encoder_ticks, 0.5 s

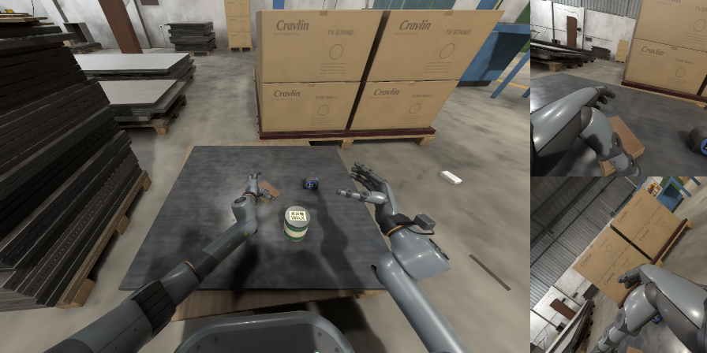R joints -33 32 0 136 -19 -6 137, 481 -274 437, 70 72 3, 72 -70 5, 96, tips 17 -13 122, 29 106 124, 6 107 125, -18 107 121. L joints 30 9 -45 64 -33 -26 123, 702 -59 190, 42 -66 -62, -90 -40 -19, 96, tips 17 14 121, 31 -125 111, 6 -126 112, -20 -123 111. Torso joints 15. Camera 143 -7 778, 73 -6 -68, -8 -100 0
1668,2411,2048,3597,1827,1977,3605,96,17,-13,122,29,106,124,6,107,125,-18,107,121,2388,2153,1541,2778,1672,1756,3447,96,17,14,121,31,-125,111,6,-126,112,-20,-123,111,15

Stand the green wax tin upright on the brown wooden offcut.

1668,2411,2047,3596,1827,1976,3605,96,17,-13,122,29,106,124,6,107,125,-18,107,121,2286,2343,1391,3126,1684,1585,3539,96,17,21,117,30,-119,116,6,-120,117,-19,-115,116,16
